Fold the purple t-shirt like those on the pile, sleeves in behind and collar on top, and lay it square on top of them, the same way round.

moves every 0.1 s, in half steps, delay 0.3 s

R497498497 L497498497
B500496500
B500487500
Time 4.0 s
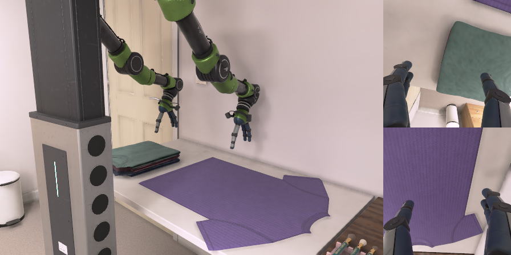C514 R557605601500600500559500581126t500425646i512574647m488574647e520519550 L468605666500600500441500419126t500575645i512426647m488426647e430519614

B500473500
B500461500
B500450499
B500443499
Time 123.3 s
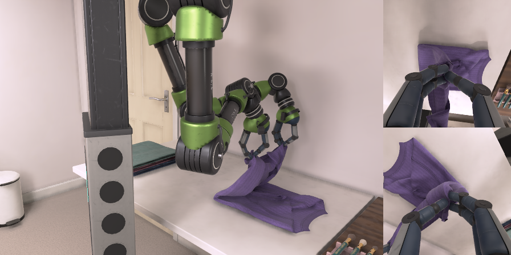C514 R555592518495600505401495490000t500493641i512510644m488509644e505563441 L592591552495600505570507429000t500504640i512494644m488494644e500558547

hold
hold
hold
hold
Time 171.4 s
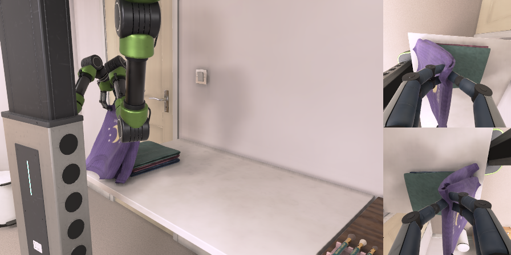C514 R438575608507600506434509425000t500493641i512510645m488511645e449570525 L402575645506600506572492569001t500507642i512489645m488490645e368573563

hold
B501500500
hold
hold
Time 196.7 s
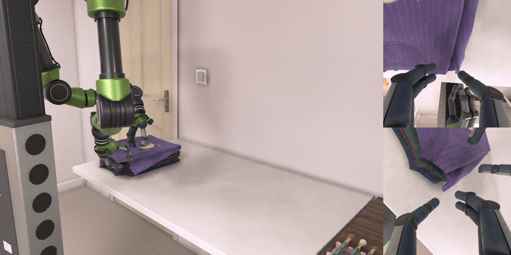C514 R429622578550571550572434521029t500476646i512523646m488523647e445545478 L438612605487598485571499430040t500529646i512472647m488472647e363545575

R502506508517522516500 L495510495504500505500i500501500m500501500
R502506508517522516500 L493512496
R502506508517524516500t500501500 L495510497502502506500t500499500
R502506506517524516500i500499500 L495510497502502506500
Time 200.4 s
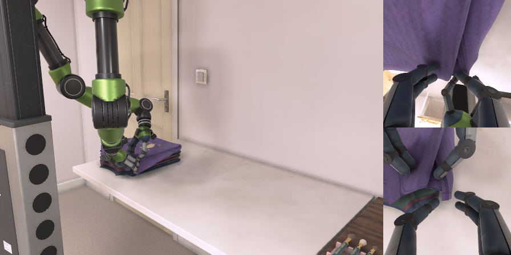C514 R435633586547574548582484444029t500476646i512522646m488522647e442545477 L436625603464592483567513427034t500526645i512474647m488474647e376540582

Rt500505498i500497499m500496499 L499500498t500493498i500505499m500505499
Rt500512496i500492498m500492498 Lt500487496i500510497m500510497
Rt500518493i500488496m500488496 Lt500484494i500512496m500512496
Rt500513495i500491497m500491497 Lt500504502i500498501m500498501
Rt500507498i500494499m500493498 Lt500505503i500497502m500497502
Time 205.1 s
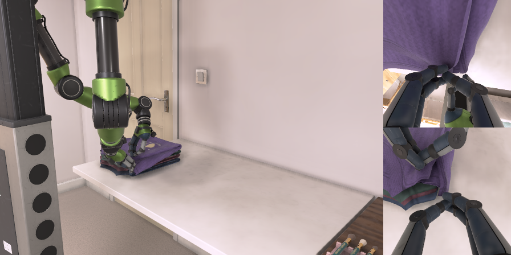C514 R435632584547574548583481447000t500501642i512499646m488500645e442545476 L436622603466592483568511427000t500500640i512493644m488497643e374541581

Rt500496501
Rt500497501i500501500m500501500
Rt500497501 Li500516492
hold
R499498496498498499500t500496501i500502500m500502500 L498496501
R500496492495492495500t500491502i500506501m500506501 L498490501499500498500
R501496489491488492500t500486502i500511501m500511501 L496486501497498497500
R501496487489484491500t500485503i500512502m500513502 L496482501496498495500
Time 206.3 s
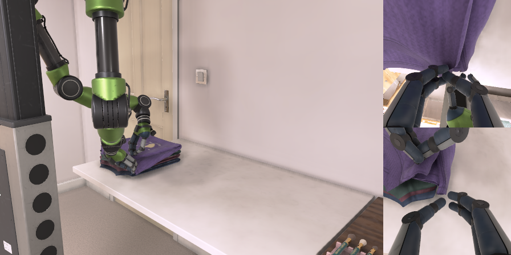C514 R435632583547574547585477452008t500487645i512511647m488512647e442545475 L436621603467593481568509428000t500500640i512494644m488497643e373542581

R506496492484476486500m500499500 L494480508496498495500
R506496492482474487500 L494480508496498495500
R506496492482474487500t500501500i500499499 L494480508496498493500
R506496492481472485500i500499500m500499500 L493480510496496493500
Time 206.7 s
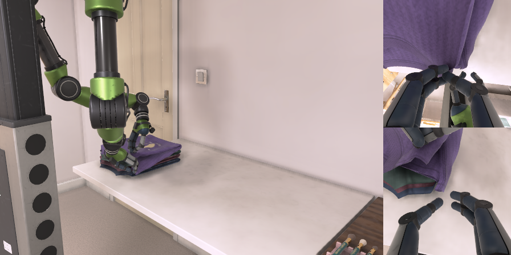C514 R436631581546575547588468465014t500484645i512514647m488514646e441544473 L435618604471593479569506428000t500500640i512494644m488497643e371542581

R507496494481472485500t500501501i500499500 L493480510496496493500
R507496494481470483500 L493480512496496493500
R507496494481470485500 L491480513496498493500
R504498493481470485500t500501500 L491480513498498492500
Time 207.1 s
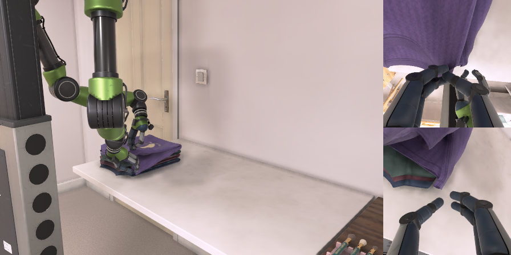C514 R437631580545577546589459480012t500485645i512514647m488514647e440544474 L435615605474594477570502429000t500500640i512494644m488497643e369543581

R505498495481472485500 L493480512498498492500
R505498495481472485500 L493482512498498492500
R505496496482474487500 L491482513496498493500
R503498497482474487500 L491482513496498493500
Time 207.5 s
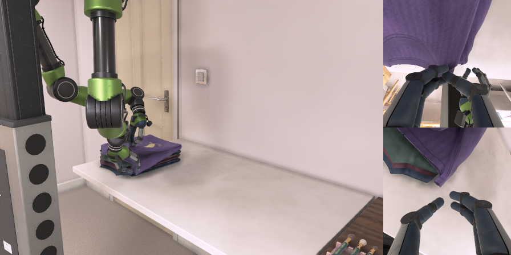C514 R439630579544578545586449504011t500486646i512513647m488514647e439545475 L434611608479594474572497430000t500500640i512494644m488497643e367543581

R504498499484474488500 L491482513496498493500
R504500499484474488500 L492482515498498494500
R506498500485476490500 L494482514498498494500
R504498501485478490500 L492482517498498494500
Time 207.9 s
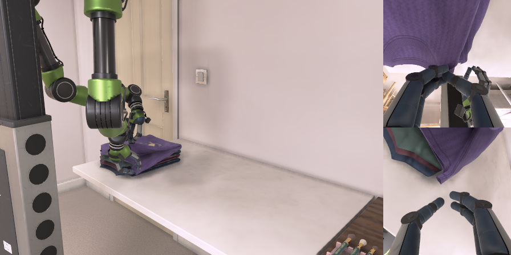C514 R439630578543579544580444521011t500486646i512513647m488514647e438546478 L433609610483595472572493431000t500500640i512494644m488497643e366544581

R507498502485478490500 L492484517498498492500
R507500502485476490500 L492484517498498492500
R507500502485476490500 L492484517498498492500
R505500505487478489500 L492482517498498494500
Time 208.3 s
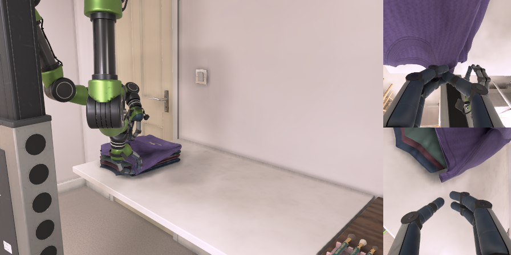C514 R440630578542580543572442537011t500486646i512513647m488514647e438546480 L432606613487595471573489432000t500500640i512494644m488497643e365544582

R505498503489482491500 L494486514498498494500
L494490508
R500498500
hold
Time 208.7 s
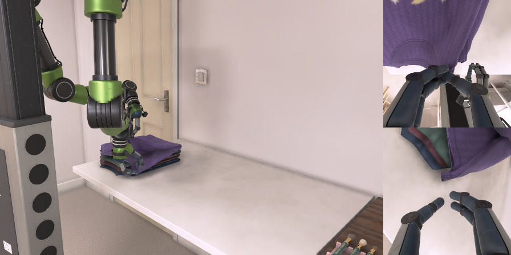C514 R442630579540581542561442554011t500486646i512513647m488514647e437547484 L431603616492595469573485434000t500500640i512494644m488497643e364544582

hold
hold
hold
hold
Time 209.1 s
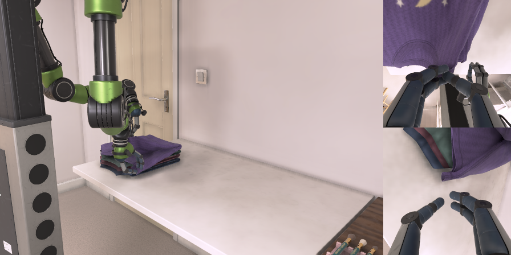C514 R442630579541582541557442558011t500486646i512513647m488514647e437547485 L430602617494595468573483434000t500500640i512494644m488497643e363544583

R498500501
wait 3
R506502507501500498500 L498498501
R515502515503500497500 L499496502501500502500
R519502522505500495500 L497494505
R519502524505500495500 L497492505
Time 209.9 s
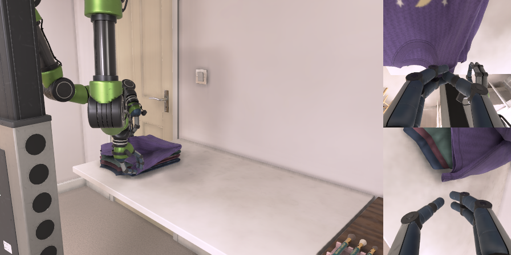C514 R442630580541582541557442558011t500486646i512513647m488514647e437547485 L430602617493595468573483434000t500500640i512494644m488497643e363544583

R515502523505500495500 L497494505
R512500521505500495500 L497494505502500501500
R507500519505500496500 L495494505
R506498515505500496500 L495492504502502501500
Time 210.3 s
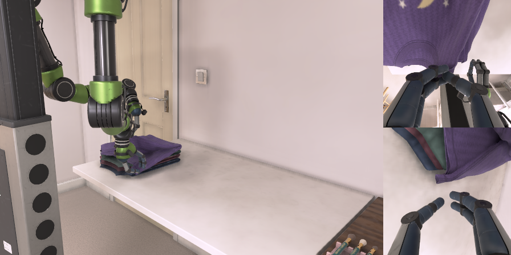C514 R444630582542580542556440557011t500486646i512513647m488514647e437548488 L430601618493595469573484434000t500500640i512494644m488497643e364544583

R503498512505500496500 L497492503
R499498511505500495500 L497494503
R497496511 L497494505
R495494512503500497500 L497496505501500502500
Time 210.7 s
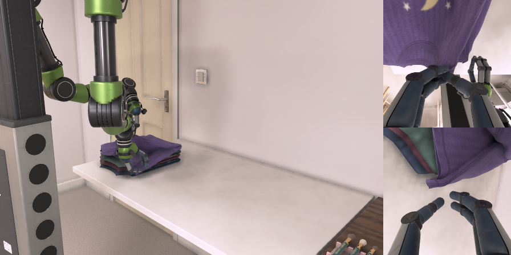C514 R447631587544578545555437555011t500486646i512513647m488514647e436548490 L430600619492595470573485434000t500500640i512494644m488497643e364544584

R493492512503500497500 L497496505
R492492509 L497496503
R492492509
R491490507 L498494501502500499500
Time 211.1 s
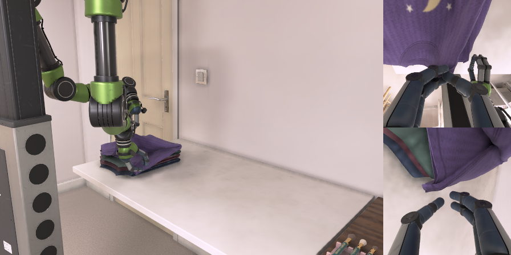C514 R447630589546576546553435554011t500486646i512513647m488514647e436548491 L429600620491595470573485433000t500500640i512494644m488497643e364543584

R490490507 L498496501
R490488507 L498496501
R490490507
R490490507
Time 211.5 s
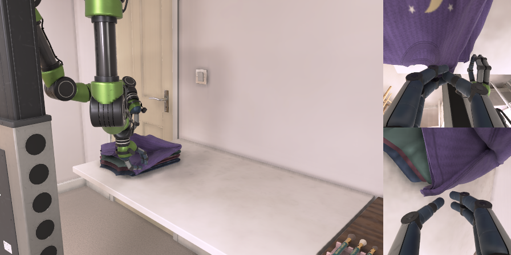C514 R446629591547575547552433553011t500486646i512513647m488514647e437548492 L429599621491595470573486433000t500500640i512494644m488497643e364543585

R488490508
R488490510
R488490510
R488492510 L498498499
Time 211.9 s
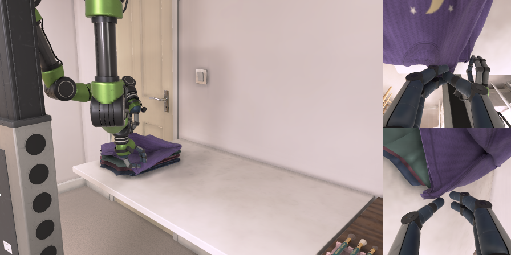C514 R444627592547575547552433553011t500486646i512513647m488514647e437548493 L429599621491595471573486433000t500500640i512494644m488497643e364543585

R488492508
R486494508
R486494510
R486496510
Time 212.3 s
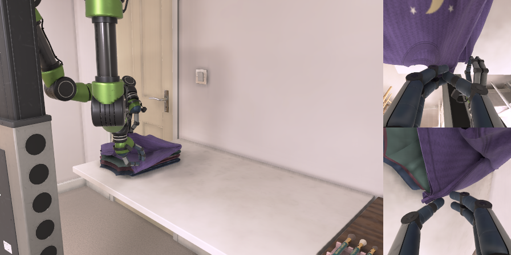C514 R443626594547575547552433553011t500486646i512513647m488514647e437548495 L429599621491595471573486433000t500500640i512494644m488497643e364543585

R486496510
R484498511
R484498511
R484500511t500499500
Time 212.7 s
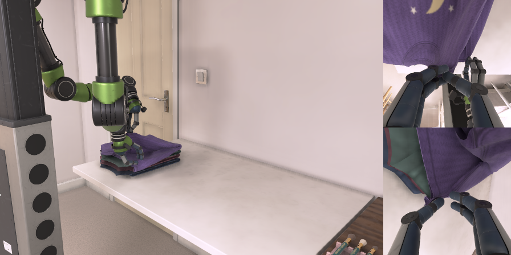C514 R440625596547575547552433553010t500486646i512513647m488514647e436548497 L429599621491595471573486433000t500500640i512494644m488497643e364543584

R484500511
R482500511
R483498513
R484498511t500498501
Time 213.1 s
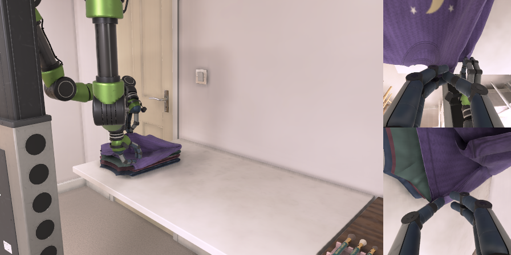C514 R438625598547575547552433553010t500487645i512513647m488514647e436548499 L429599621491595471573486433000t500500640i512494644m488497643e364543584

R486500510
R486500508t500498501
R486500510t500498500
R486500510t500497500
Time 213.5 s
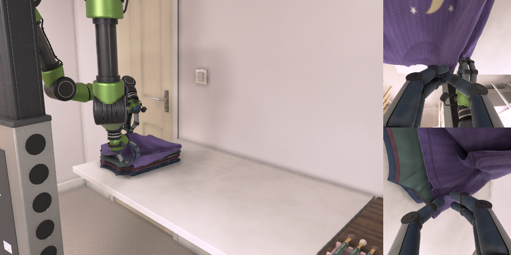C514 R435625600547575547552433553010t500487645i512513647m488514647e435548502 L429599621491595471573486433000t500500640i512494644m488497643e364543584

R486500510
R486502508
R486502508
R488502508
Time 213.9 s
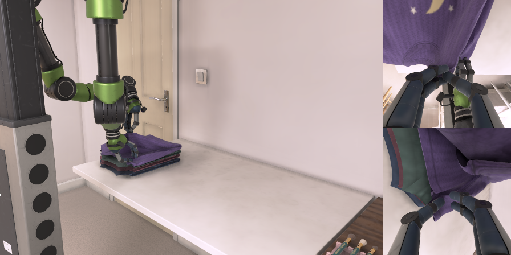C514 R433625602547575547552433553010t500486645i512513647m488514647e435548504 L429599621491595471573486433000t500500640i512494644m488497643e364543584

R488500510t500497502
R488502510
hold
hold
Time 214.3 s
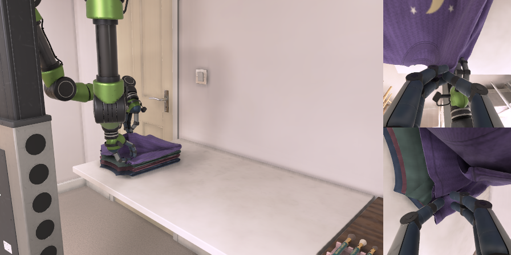C514 R431625603547575547552433553010t500487644i512513647m488514647e434548506 L429599621491595471573486433000t500500640i512494644m488497643e364543584

Rt500496502
Rt500495502
hold
hold
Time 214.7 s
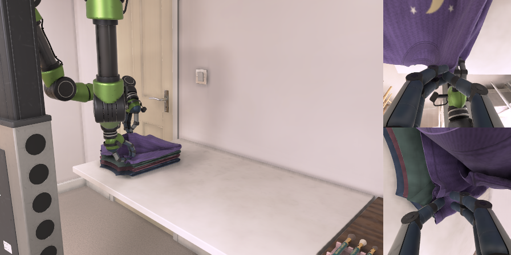C514 R430625605547575547552434553009t500488645i512513647m488514647e434548508 L429599621491595471573486433000t500500640i512494644m488497643e364543584

R495500497t500494502
R493500496 L496498495
R492500494502500499500 L494498493501500502500
R491502492t500494502 L493498491
R493502491 L494500493
R493502491t500493502 L494500493
hold
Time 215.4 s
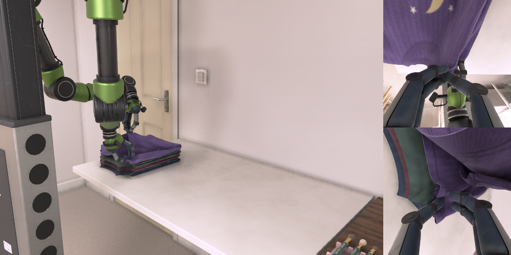C514 R429625604547575547552433553009t500487646i512513647m488514647e434548507 L428599621491595471573487433000t500500640i512494644m488497643e364543584

R494502493t500493501 L496498495
R496502493 L496498495
R496502493t500493501 L496498495
hold
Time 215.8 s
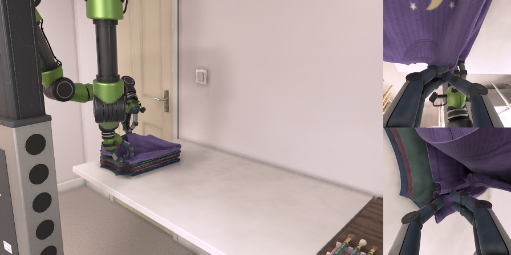C514 R428625604547574548552433553010t500487646i512513647m488514647e434548507 L428599620490595471573487433000t500500640i512494644m488497643e363544583

R496502495t500493502 L497498497
R498500494
hold
R499498496
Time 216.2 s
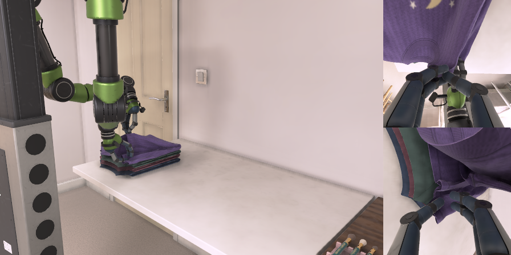C514 R427625603547574548552433553011t500486645i512513647m488514647e434548506 L427599620490595471573487433000t500500640i512494644m488497643e363544583

R499498496t500494502
R499494496
R498492494t500495502
R496490495
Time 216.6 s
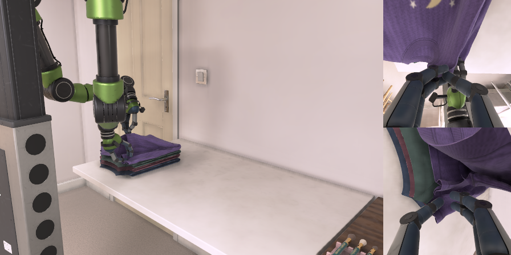C514 R427625603547574548552433553012t500485645i512513647m488514647e434548506 L427599620490595471573487433000t500500640i512494644m488497643e362544583

R497490497t500498501
R497488497
R497486497t500501500
R495484497t500503499
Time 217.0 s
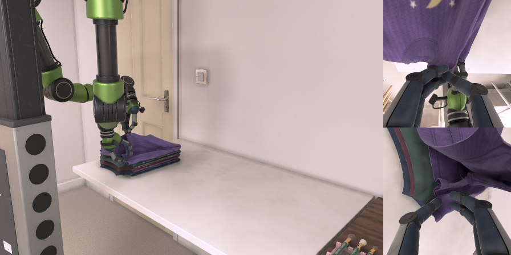C514 R427623603547574548552433553015t500482647i512513647m488514647e434548506 L427599620490595471573487433000t500500640i512494644m488497643e362544583

R495482497t500504499
Rt500504499
hold
hold
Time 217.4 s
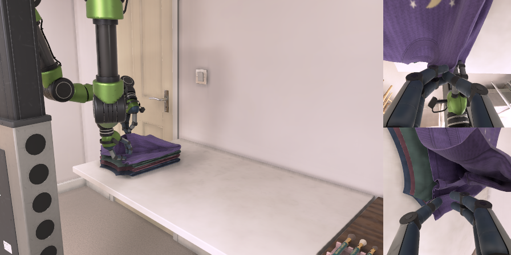C514 R426621603547574548552433553014t500483647i512513647m488514647e434548505 L427599620490595471573487433000t500500640i512494644m488497643e362544583

hold
R494496493502500499500
R488494487t500499500i500501500m500501500
R482492480 L501500496499500498500
R481492478t500498500i500502500
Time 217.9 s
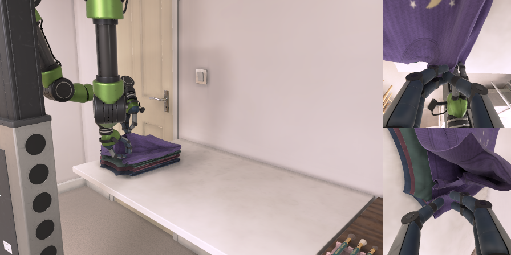C514 R426620603547574547552433553011t500486646i512513647m488514647e434548505 L427599620490595471573487433000t500500640i512494644m488497643e362544583

R481492478502500499500 L502502493
R481492478i500502500m500501500
R482492480 L502504491
R484492480t500498500i500502500m500502500 L504504491501502502500
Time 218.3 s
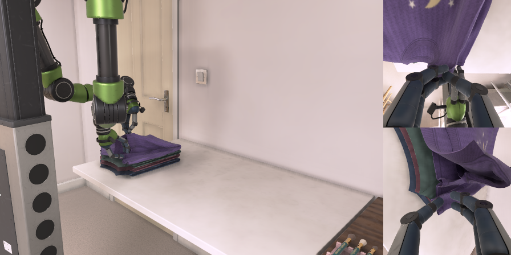C514 R423619600547574548552433552013t500484646i512514647m488514647e435548503 L427599619491595471573486433000t500500640i512494644m488497643e362544583

R484492480501500498500 L504506486
R484492480t500497500i500502500m500503500 L506508486
R486492479 L507512481501500504500
R486490479502500499500t500498500i500502500m500503500 L507514481501500504500
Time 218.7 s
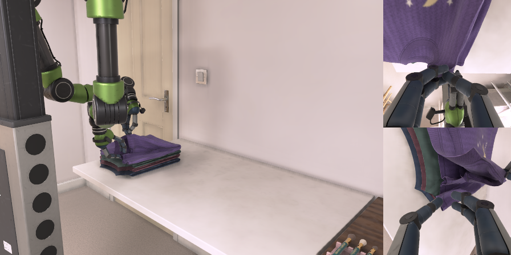C514 R420618597547573549552432552016t500483646i512516647m488516647e436548501 L428600618490595471573487433000t500500640i512494644m488497643e362544582

R487490477502500499500 L509516479502500506500
R487490477t500498500i500503500m500502500 L509516479501502504500
R489490476501500498500 L508516477502502506500
R489488476t500497500i500503500m500502500 L507516479
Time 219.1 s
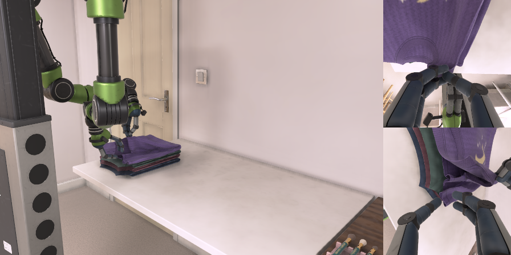C514 R418616594548572549551431551021t500480646i512518647m488519647e436548499 L429602616488595471573489433000t500500640i512494644m488497643e363544582

R489490476m500502500 L507516479502502506500
R492490477502500499500t500497500i500502500m500503500 L509516479502502506500
R493490477i500502500 L509518479502502506500
R493490477t500498499i500503499m500503499 L510518478504502505500
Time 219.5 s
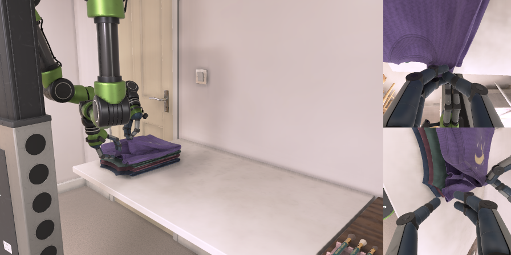C514 R416615590549572550550430551026t500478646i512521647m488520647e438548496 L430605612485595472573491432000t500500640i512494644m488497643e364544581

R494488479501500498500t500498499 L510518476504502507500
R495490481t500497500i500503500m500503500 L510518476504502507500
R495490481 L508520477504504507500
R495490483t500497500i500503500m500503500 L509520479504504507500
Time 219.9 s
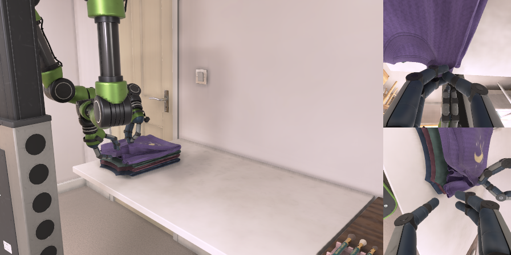C514 R415613586549571550550430550031t500476646i512523646m488523647e440548494 L432608609481595474572495431000t500500640i512494644m488497643e365544580

R495490483 L509520481504504507500
R496492485t500497500i500503500m500503500 L507518481504502507500
R496492485m500503500 L508518483504502507500
R498490484t500497500i500503500m500504500 L506518484504502507500
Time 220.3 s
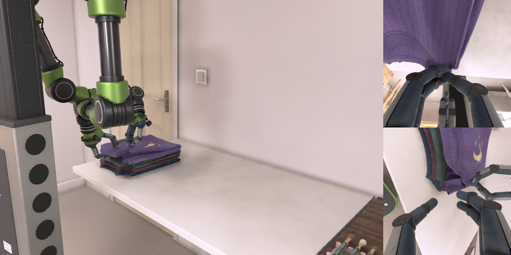C514 R414611583550570551550429550037t500472646i512526646m488526647e441548492 L433611605476594476571500429000t500500640i512494644m488497643e366544579

R497490482m500503500 L506518486504502505500
R498490484t500497500i500504500m500503500 L504518484504502505500
R496492485 L504516484504502505500
R498492486t500497500i500503500m500503500 L504516486504504507500
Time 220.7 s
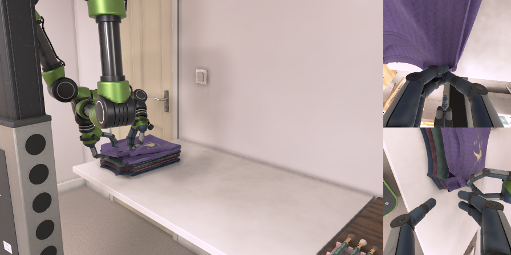C514 R414610581550570551550429550043t500469646i512529646m488530647e442548491 L435615603472594479570505428000t500500640i512495644m488497643e369543579

R498492486 L505516488
R501490487t500497500i500503500m500503500 L506516490504502505500
R501490487 L503516489502502506500
R501492487t500498500m500502500 L503514489502502506500
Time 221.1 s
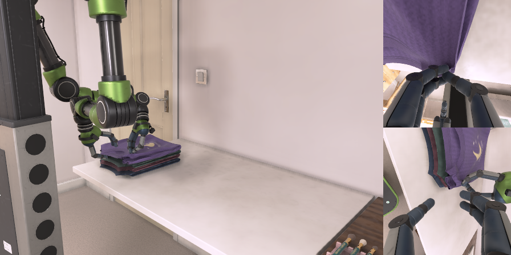C514 R413609578550570551550429550049t500467646i512532646m488532646e444547489 L435618601468593481568509427000t500500640i512495644m488497643e370543579

L502510491
hold
hold
R498498499
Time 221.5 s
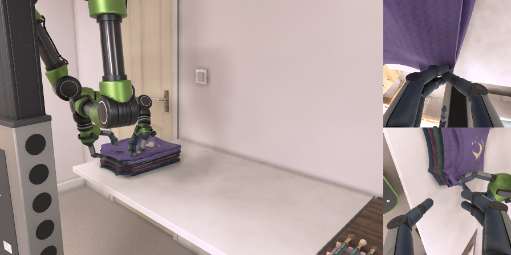C514 R414607576550570551550429550053t500464646i512535646m488535646e445547488 L436621599465592483567512427000t500500640i512495644m488497643e373542579

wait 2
Rt500499500i500502500m500501500 L499500502502500501500
R497498497t500498500i500503500m500502500 Lt500489494i500513494m500510495
R496498495 L499500504t500500501i500504498m500501499
R498496492t500497500i500503500m500503500 L499498502t500512505i500494502m500491503
